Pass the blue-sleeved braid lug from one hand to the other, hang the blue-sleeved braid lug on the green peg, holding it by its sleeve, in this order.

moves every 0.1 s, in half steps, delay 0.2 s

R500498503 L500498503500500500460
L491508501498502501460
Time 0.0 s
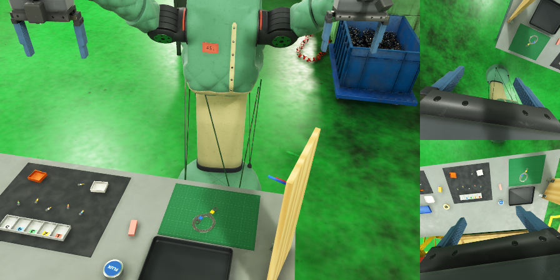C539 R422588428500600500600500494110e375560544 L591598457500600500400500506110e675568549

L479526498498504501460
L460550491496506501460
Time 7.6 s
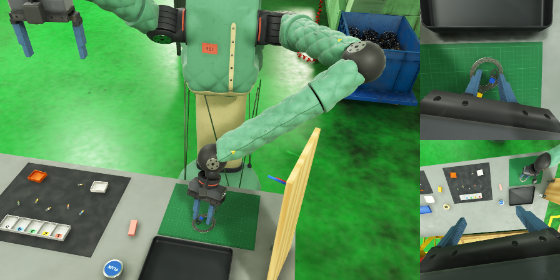C539 R422588428500600500600500494110e375560544 L499729427486594469410500543036e612614479

hold
hold
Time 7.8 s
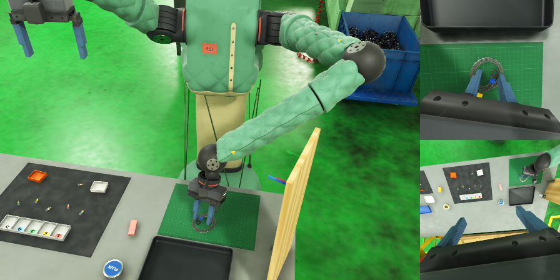C539 R422588428500600500600500494110e375560544 L499729427486594469410500543036e612614479

hold
hold
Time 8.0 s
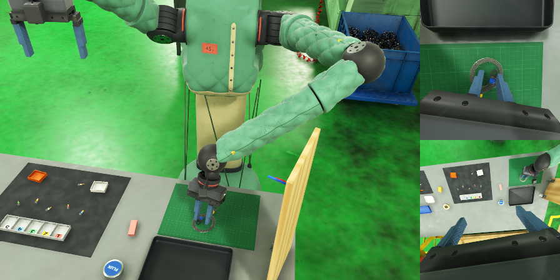C539 R422588428500600500600500494110e375560544 L499729427486594469410500543027e612614479

hold
hold
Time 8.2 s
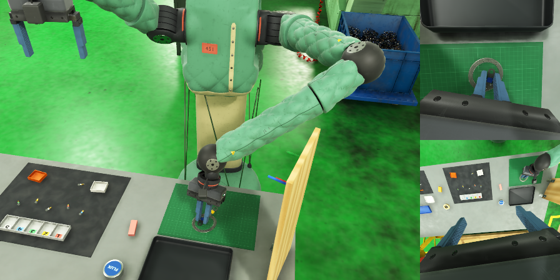C539 R422588428500600500600500494110e375560544 L499729427486594469410500543016e612614479

hold
hold
L501498502498496501500e487508495
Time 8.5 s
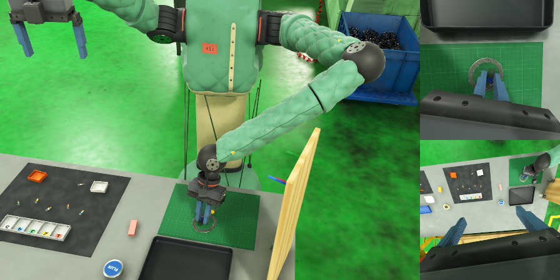C539 R422588428500600500600500494110e375560544 L499729427486594469410500543016e612614479

L501502502498494501484
hold
hold
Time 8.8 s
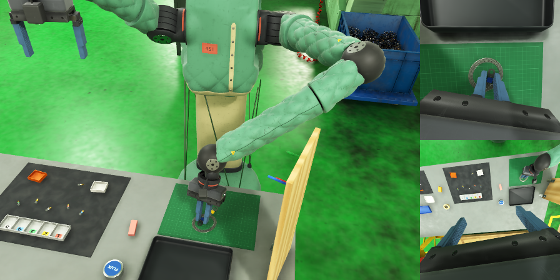C539 R422588428500600500600500494110e375560544 L499729426486594469409500542016e612614479

hold
hold
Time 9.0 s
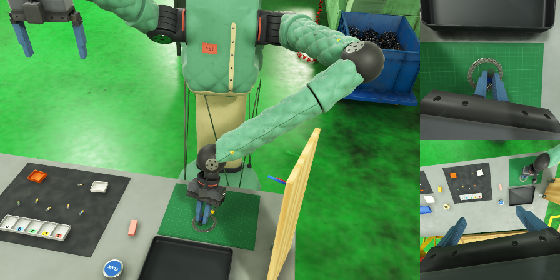C539 R422588428500600500600500494110e375560544 L499729427486594469409500541013e611614479

hold
R518506505507506495460 L503476500498502501500
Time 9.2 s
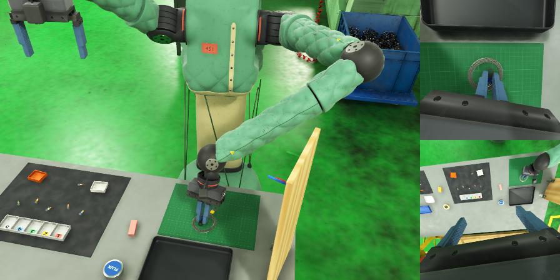C539 R422588428500600500600500494110e375560544 L499729427486594468409500541011e611614479

R533520506514514488460 L503450500496504505500
R552534505521522481460 L501422502489508512500e535478515
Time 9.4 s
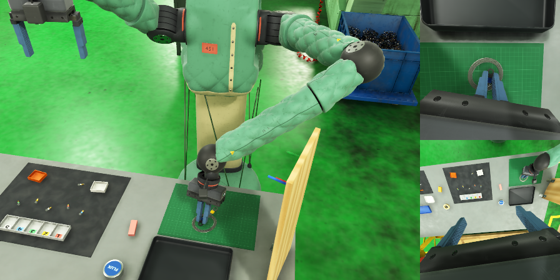C539 R422588428500600501600500493110e375560544 L499729427486594469409500541011e611614479

R567542505527528476500 L498404501482514523500e552476522
R571546504530530474460 L498400501476520529500e570488527
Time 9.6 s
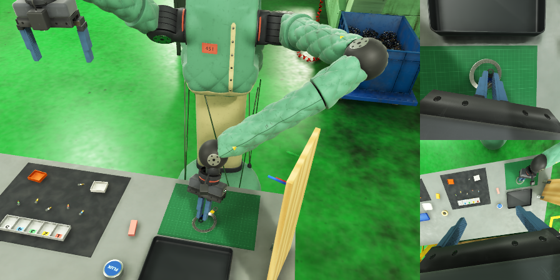C539 R426591428506600507599495487100e376561542 L499723426483593467409499542011e614612480

R571548504530530474462 L500408503474522533500e578506528
R570550502530532474500 L498408504471524535500e581522529
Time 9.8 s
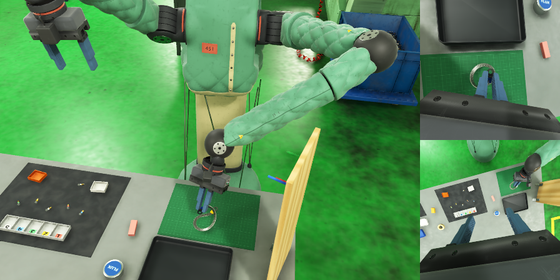C539 R433597428516597516596488476060e378563538 L499713426473588461412494548011e620608483

R570550499532532473500 L498408504471524535500e581534529
R570548499531532471500 L498410504471524535500e576540528
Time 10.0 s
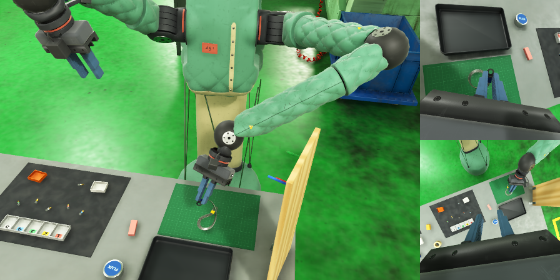C539 R441602428527593524591483463032e378566534 L498703426459580456418489556011e628607486

R570550499529532472500 L499410506471524535500
R568548499529532472500e505548458 L502408506471522535500
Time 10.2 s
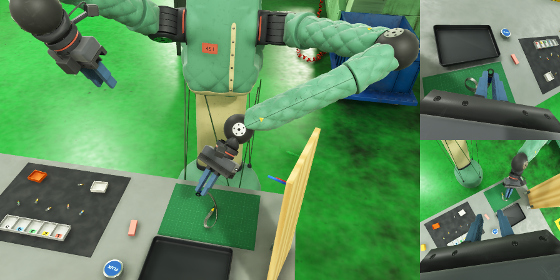C539 R448607428539587531584479451032e378570531 L498694426446569452424486564011e638609490

R569546498529532472500 L503408508471522535500
R571544497531532471500 L505406507471524535500
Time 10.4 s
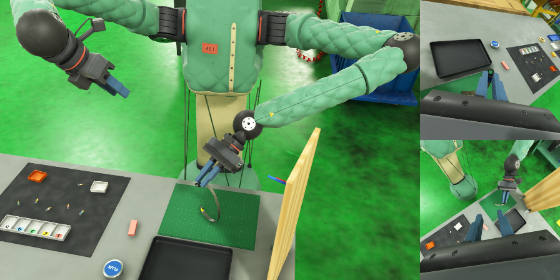C539 R455613428551579535576478439032e377575528 L498685427435557450432484572011e646614494

R568544496532532473500e498558462 L507408507471524535500
R568546496531532471500e497556468 L509406506471524535500
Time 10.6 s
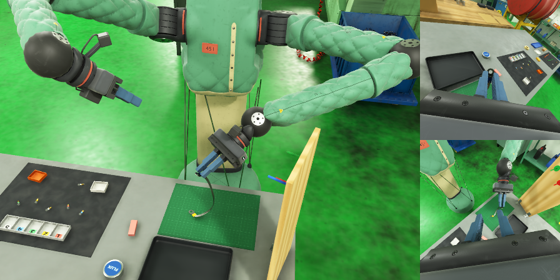C539 R462618427562569536566478428032e377578525 L498675427425543451440484578011e654620497

R569544498529532472500 L510408508471524535500
R569542498529532472500 L512408506471524535500
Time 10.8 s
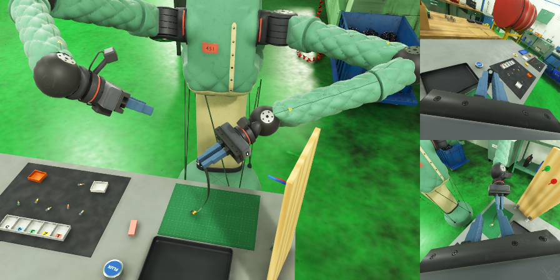C539 R468622427570561536558480421032e375584523 L499668428418532453446486583011e660627500

R569540498529532472500e493560473 L513408505471524535500
R569540501526528477500e500552473 L516416501472522534500
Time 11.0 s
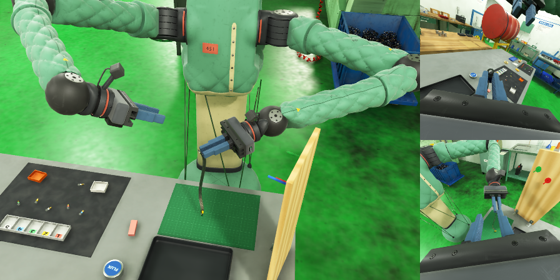C539 R475627426580550534547485413032e374588522 L500658428411517458455489589011e664635503

R568536503519522482500e508544473 L516426501476518529500
R557528504511514488500 L514444500482514523500
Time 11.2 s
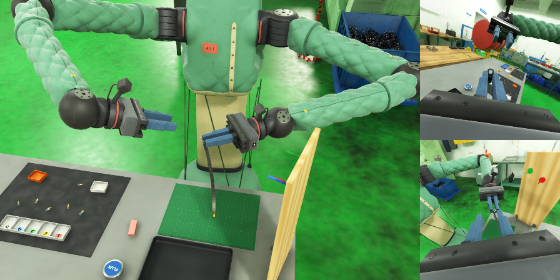C539 R484633426589535528532492406032e372594520 L502646429406499466467495594011e666643505

R541518506504506495500 L508460501487510516500
R521508505 L503478500
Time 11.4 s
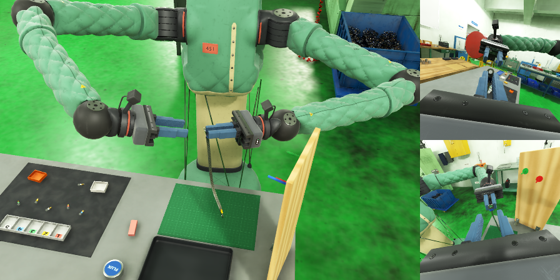C539 R492637426593528524526497403032e371597519 L504639428405487473473500596011e667649505

L501492502498502504500
L500496503
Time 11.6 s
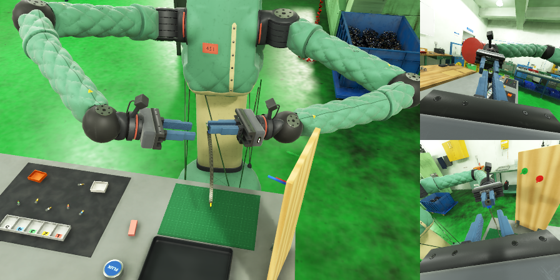C539 R495638426594527523524498403032e372599517 L505636428405482476476502597011e666653505

hold
hold
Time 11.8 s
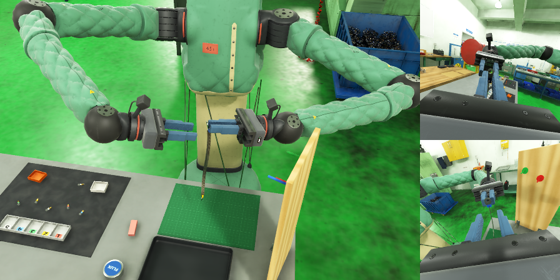C539 R495639426594527523524498403032e372599517 L505636428405481477476502597011e666653505

hold
R500496503 L497498502
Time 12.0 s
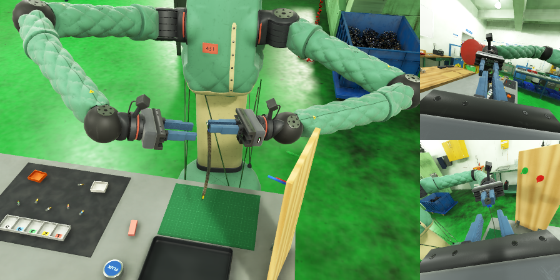C539 R495639426594527523524498403032e372599517 L505636428405481477476502597011e666654505

R499496506
hold
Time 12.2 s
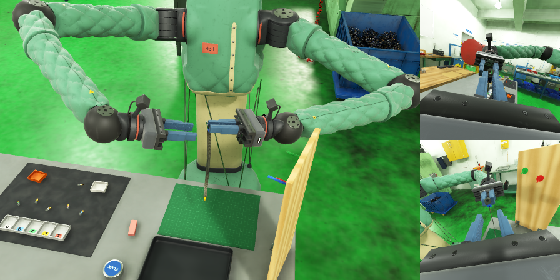C539 R495639426594527523524498403032e372599517 L505636428405481477476502597011e666654505

hold
R500496503
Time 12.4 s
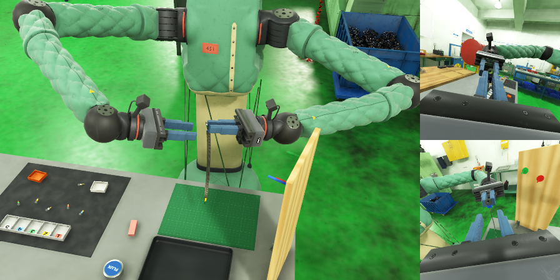C539 R495639426594527523524498403032e372599517 L504636428405481477476502597011e666654505

hold
hold
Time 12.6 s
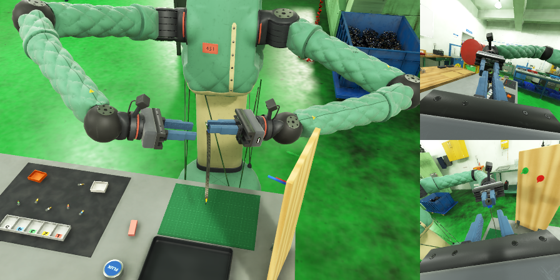C539 R495638426594527523524497403032e372599517 L504636428405481477476502597011e666654505

hold
hold
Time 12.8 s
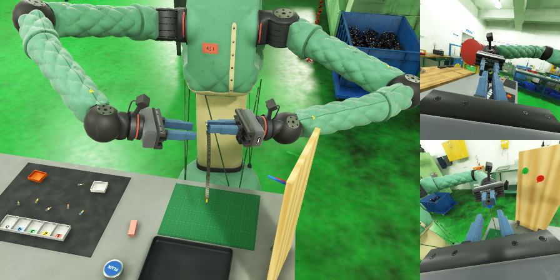C539 R495638426594527523524497403032e372599517 L504636428405481477476502597011e666654505

hold
hold
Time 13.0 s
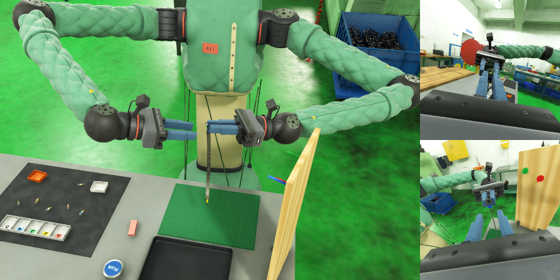C539 R495638426594527523524497403032e372599517 L504636428405481477476502597011e666654505

hold
hold
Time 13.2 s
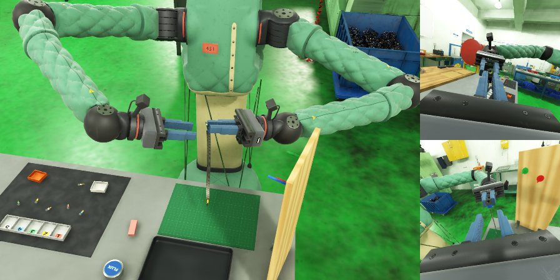C539 R495638426594527523524497403032e372599517 L504636428405481477476502597011e666654505

hold
hold
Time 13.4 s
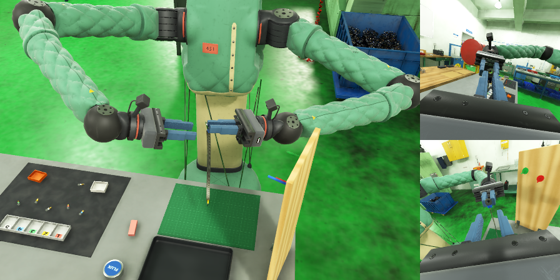C539 R495638426594527523524497403032e372599517 L504636428405481477476502597011e666654505

hold
hold
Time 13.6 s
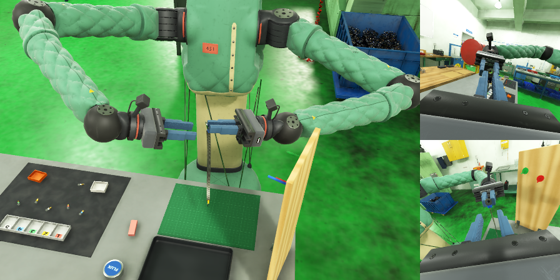C539 R495638426594527523524497403032e372599517 L504636428405481477476502597011e666654505

hold
hold
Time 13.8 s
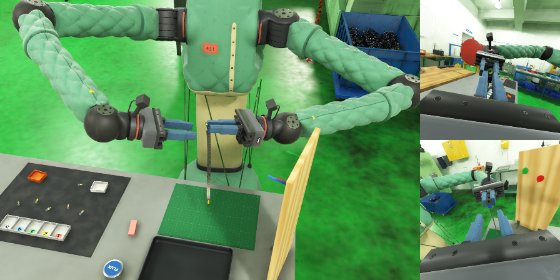C539 R495638426594527523524497403032e372599517 L504636428405481477476502597011e666654505

hold
hold
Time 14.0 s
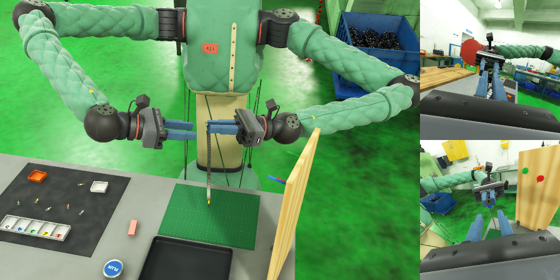C539 R495638426594527523524497403032e372599517 L504636428405481477476502597011e666654505

R502498503
R512502504
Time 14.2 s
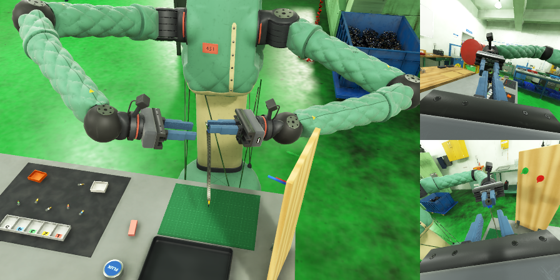C539 R495638426594527523524497403032e372599517 L504636428405481477476502597011e666654505

R523506506
R530508508
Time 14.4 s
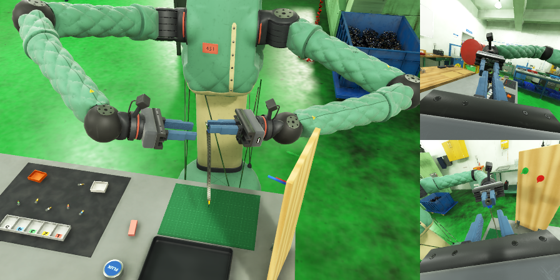C539 R496639426594527523524497403032e372599517 L504636428405481477476502597011e666654505

R531506510500502500494e523508477
R529504509e524504478
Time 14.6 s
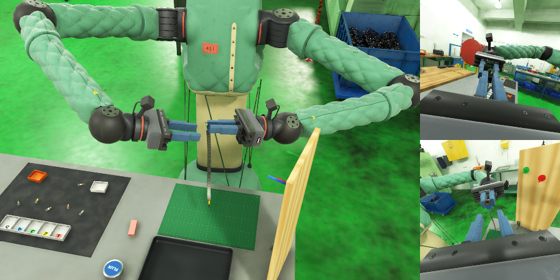C539 R498640427594527523524498403032e373600516 L504636428405481477476502597011e666654505

R521502509500500500500
R515502507
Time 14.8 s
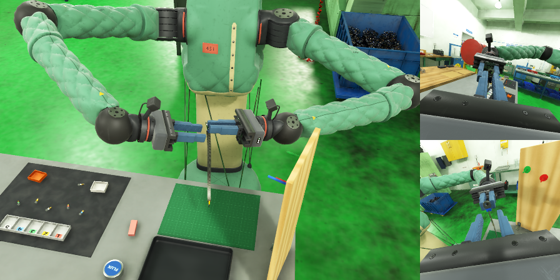C539 R502641427594527522523498403032e374600515 L504636428405481477476502597011e666654505

R511500505
hold
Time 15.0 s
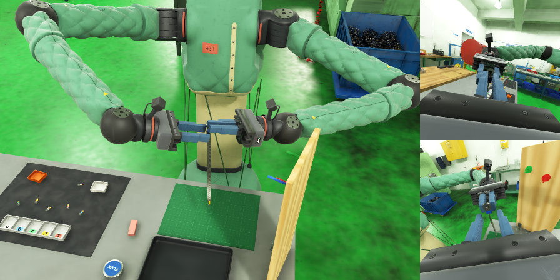C539 R504641428594527522524498403032e375599515 L504636428405481477476502597011e666654505

hold
R498496504500500500474
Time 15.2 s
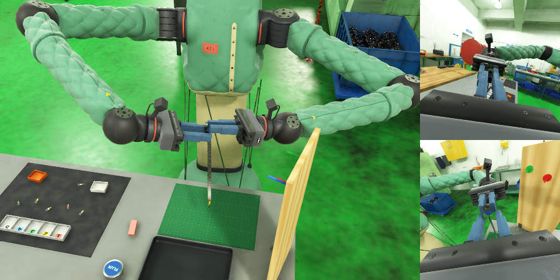C539 R505642428594527522524498403026e376600514 L504636428405481477476502597011e666654505

L498496504
hold
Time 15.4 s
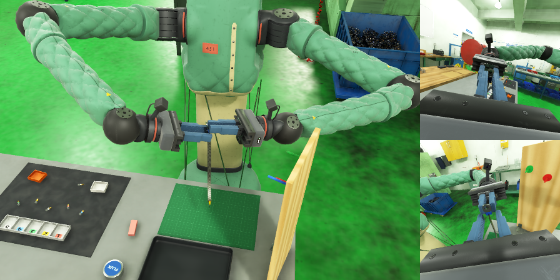C539 R505642428594527522524498403016e376600514 L504636428405481477476502597011e666654505

hold
hold
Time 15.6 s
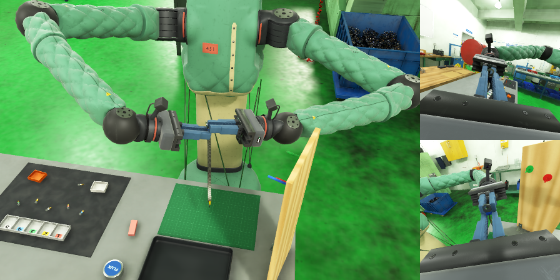C539 R505642429594527522524498403011e376600514 L504636428405481477476502597011e666654505

hold
L500498503500500500521
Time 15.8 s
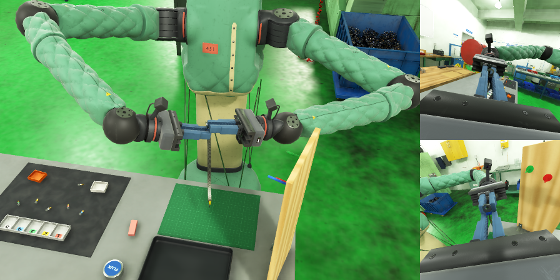C539 R505642429594527522524498403011e376600514 L504636428405481477476502597011e666654505

hold
hold
hold
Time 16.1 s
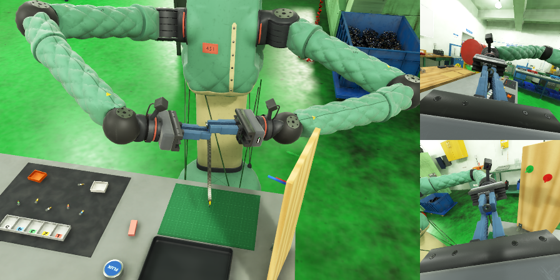C539 R505642428594527522524498403011e376600514 L504636428405481477476502597011e666654505

L509498506
L526504513
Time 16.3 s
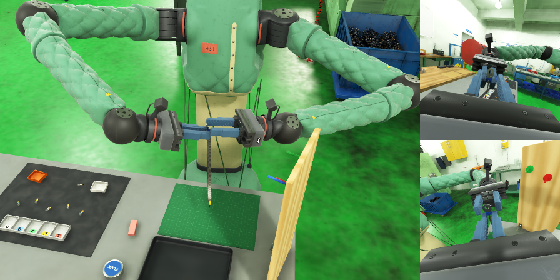C539 R505642428594527522524498403011e376600514 L504636428405481477476502597032e666654505

L548508527
L567510546
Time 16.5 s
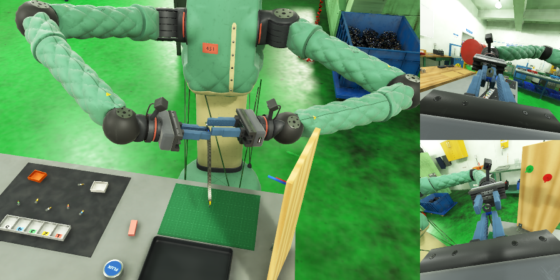C539 R505642428594527522524498403011e376600514 L506636429405481477476502597032e666654505

R510496498500504500500 L571506563
R527498486501514504500 L561500577
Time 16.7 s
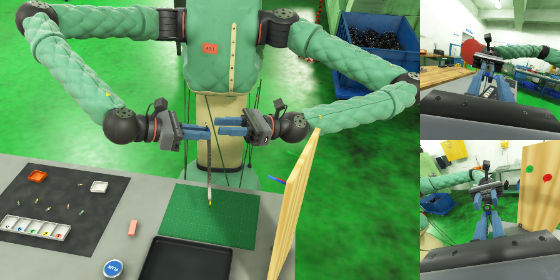C539 R505642428594527522524498403011e376600514 L510637431405481477476502597032e670654509

R547498472501526509500 L548494586
R565496464504538512500e548462481 L540490592
